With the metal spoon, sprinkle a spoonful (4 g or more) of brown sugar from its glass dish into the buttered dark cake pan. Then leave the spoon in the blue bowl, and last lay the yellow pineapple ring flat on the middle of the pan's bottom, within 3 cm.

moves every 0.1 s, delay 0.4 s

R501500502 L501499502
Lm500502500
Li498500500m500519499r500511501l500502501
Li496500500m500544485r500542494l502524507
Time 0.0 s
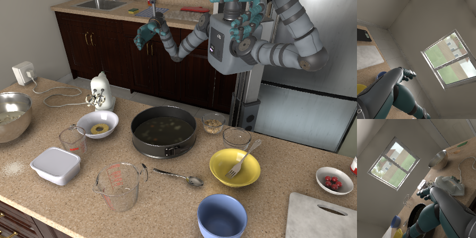C537 R474594525541510409409516461096t515488623i521606624m504606625r487607622l472604602e502644601 L531538407406512469467471590096t515512623i521394624m504394625r487393622l472396602e606578434

Li495500500m502556462r502564467l506554496
Lm502543456r503553448l507562468
Li498500500m502519468r502525453l504539454
Lm501505486r501504475l502513462
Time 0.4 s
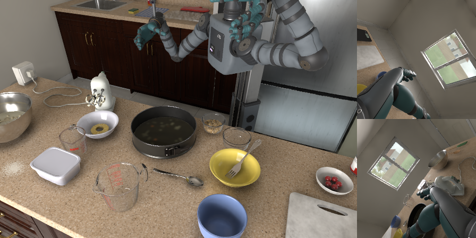C537 R475594525541510409409516461096t515488623i521606624m504606625r487607622l472604602e502644601 L531538407406513469467471590096t515512623i520394624m504405625r487399622l472397603e606577434

Lm500501494l500499484
Li499501500m500500495r500500497l501500495
L500503501t500494501i499506501l501500497
L498507501499501498500t500489501i500511501
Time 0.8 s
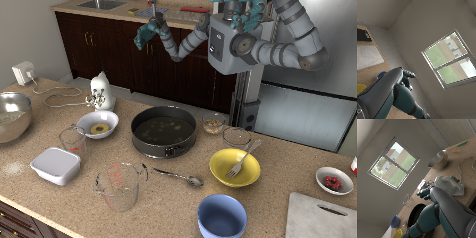C537 R474594525541510409409516461096t515488623i521606624m504606625r487607622l472604602e502644601 L531538407406513469467471590071t515512623i516396624m506456580r490460571l478462570e606577434

L494514500498502496500t500488501i500514499l500500499
L491521499497502494500t500489499i500513493
L488530498497503492500t500490494i500513486
L485537497497504490500t500488486i501512484
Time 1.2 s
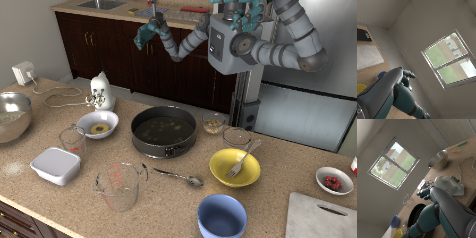C537 R475594525541510409409516461096t515488623i521606624m504606625r487607622l472604602e502644601 L530539407406513469467471590066t515509624i515399625m506456575r490460566l479461560e606578434

L483542497496505489500t500489484i501511489
L481545497495505488500t501490488i502510496e462548492
L481546497495505487500t501489494i501510500
L482546497495505487500t501489498i500505500
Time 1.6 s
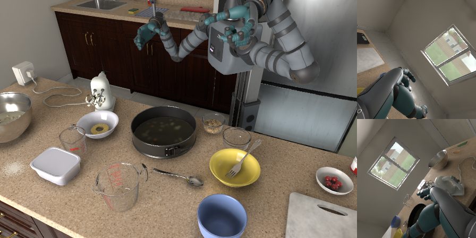C537 R474594525541510409409516461096t515488623i521606624m504606625r487607622l472604602e502644601 L525550406406522473468478592041t515494621i515418615m506456574r490460566l479461560e600586429

L482546497496505488500t501490499i500505500
L481546497496505488500t500496498i501506497m500500499r500499499l500500499
L481546497495505487500t500504500i501503500m501500500r500499500l501500500
L481546497495505487500t500501500i500501500m500500501e507517508
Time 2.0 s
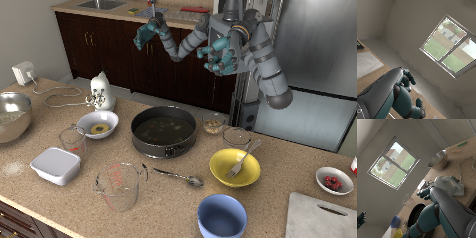C537 R474594525541510409409516461096t515488623i521606624m504606625r487607622l472604602e502645601 L517571404410537478473491596021t516480607i517431608m506456574r490460566l479461560e585607426

L481545497495505488500t501498501m500500501e508512507
L482544497495505488500
L483542497495505487500t500496498i500504498m500500499r500500499l500500499
L486540498495505487500t500499500i500499500r500501500l499500500
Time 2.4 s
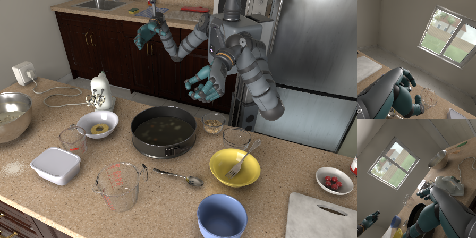C537 R474594525541510409409516461096t515488623i521606624m504606625r487607622l472604602e502645601 L508593402417553482480502598015t517476606i518435607m507457574r490460566l479461559e583621430

L489536499495506486500i500499500l499500500
L491532500495506486500m500500501l500500501e501494498
L493529500495506485500l501500500
L496527500494506485500r500499500
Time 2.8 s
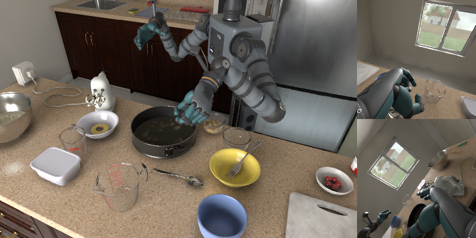C537 R474594525541510409409516461096t515488623i521606624m504606625r487607622l472604602e502645601 L500613400428567484490513599010t517472606i518436607m506457574r490460566l479461559e586626432

L497525500494506485500
L496525501494507485500
L496525501494507484500
L497525502494506484500
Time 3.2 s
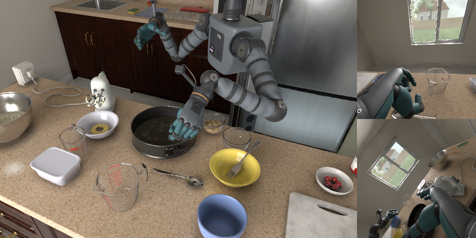C537 R474594525541510409409516461096t515488623i521606624m504606625r487607622l472604602e503644601 L496629400443581484503522598011t517472607i518434607m506457575r490460566l479461560e586624432

L497525502495506485500
L496525501495506486500
L496521501495505488500
L498517502496504490500
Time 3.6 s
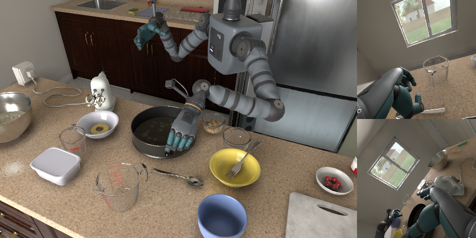C537 R474594525541510409409516461096t515488623i521606624m504606625r487607622l472604602e503644601 L495641399462591480519528594011t517472607i518434607m506457575r490460566l479461560e584624431

L499512501497503492500
L499508501498503495500
L500504501
L501501501499500499500
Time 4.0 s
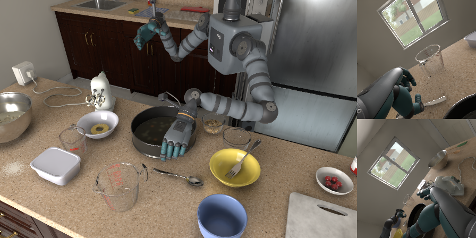C537 R474594525541510409409516461096t515488623i521606624m504606625r487607622l472604602e503644601 L494651399480595476533530590011t517472607i518434607m506457575r490460566l479461560e579626432

hold
L501499502500500500500
hold
L501502501502500499500
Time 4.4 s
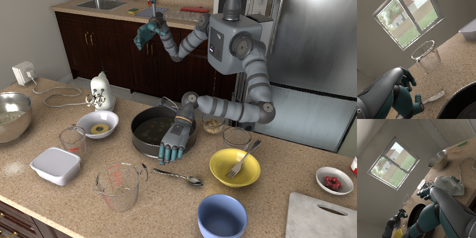C537 R474594525541510409409516461096t515488623i521606624m504606625r487607622l472604602e503644601 L494655399485595474538530588011t517472607i518434607m506457575r490460566l479461560e578627432

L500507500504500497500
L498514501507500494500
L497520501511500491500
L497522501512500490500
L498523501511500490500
